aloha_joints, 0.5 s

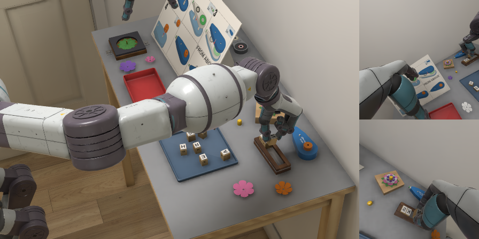R joints -20 126 46 81 101 -57 25, 852 -476 930, -23 0 -97, 97 -7 -23, 7, tips 21 38 153, 24 75 155, 9 55 79. L joints 153 22 -82 107 83 -97 83, 655 -93 1175, 0 0 -100, -100 0 0, 119, tips 21 14 152, 30 -130 154, 6 -130 154. Torso joints 285. Camera 249 -1469 2117, 23 68 -70, 92 -38 -6
[2.674, 0.389, -1.425, 1.864, 1.444, -1.694, 1.457, 1.00, 0.021, 0.014, 0.152, 0.030, -0.130, 0.154, 0.006, -0.130, 0.154, -0.341, 2.199, 0.799, 1.410, 1.763, -1.002, 0.432, 0.05, 0.021, 0.038, 0.153, 0.024, 0.075, 0.155, 0.009, 0.055, 0.079, 0.285]

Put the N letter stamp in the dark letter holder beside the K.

[2.674, 0.389, -1.425, 1.863, 1.444, -1.694, 1.457, 1.00, 0.021, 0.014, 0.152, 0.030, -0.130, 0.154, 0.006, -0.130, 0.154, -0.347, 2.206, 0.793, 1.408, 1.760, -1.000, 0.460, 0.00, 0.023, 0.052, 0.150, 0.026, 0.061, 0.151, 0.009, 0.055, 0.079, 0.285]
